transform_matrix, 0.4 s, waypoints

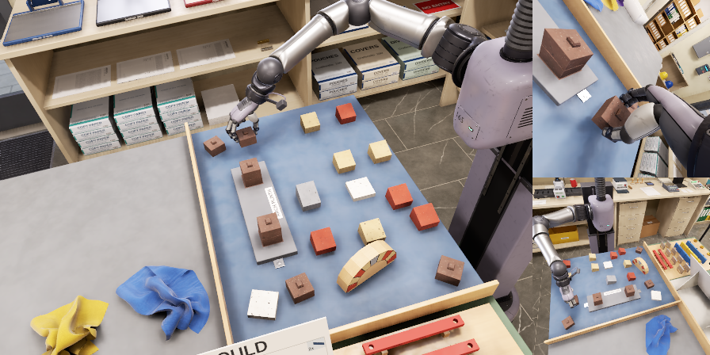R 607 -289 66, 0 0 -100, 100 9 0, 43, tips 13 11 104, 20 66 105, 5 67 105, -9 36 47. Base. Camera 699 637 868, -10 -68 -73, -96 25 -10
matrix: -0.092 0.996 0.002 0.607 0.996 0.092 -0.003 -0.289 -0.003 0.002 -1.000 0.066; gripper: 0.043; thumb: 0.013 0.011 0.104; index: 0.020 0.066 0.105; middle: 0.005 0.067 0.105; ring: -0.009 0.036 0.047
base: 0.000 0.000 0.000

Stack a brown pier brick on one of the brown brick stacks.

matrix: -0.022 1.000 -0.001 0.620 1.000 0.022 0.000 -0.198 0.000 -0.001 -1.000 0.123; gripper: 0.028; thumb: 0.014 0.034 0.100; index: 0.019 0.055 0.104; middle: 0.004 0.056 0.103
